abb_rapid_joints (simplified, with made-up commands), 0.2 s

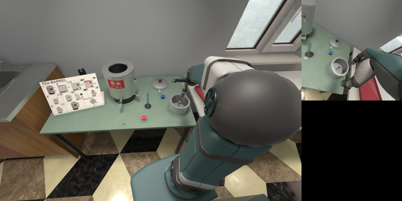R joints 30 -5 129 19 4, 449 -204 370, 2 3 -100, 84 -54 0, 40, tips 15 8 124, 15 84 125, 6 44 75. Torso joints 712. Base. Camera 14 148 870, 63 -21 -75, -32 -95 0
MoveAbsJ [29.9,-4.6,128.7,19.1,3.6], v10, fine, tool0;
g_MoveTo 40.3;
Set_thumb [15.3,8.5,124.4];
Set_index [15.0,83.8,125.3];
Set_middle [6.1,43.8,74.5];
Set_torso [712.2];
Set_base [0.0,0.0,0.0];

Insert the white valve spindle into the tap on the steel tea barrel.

MoveAbsJ [27.6,4.4,124.9,13.1,6.4], v300, fine, tool0;
g_MoveTo 24.7;
Set_thumb [15.3,20.5,124.4];
Set_index [14.9,71.8,125.3];
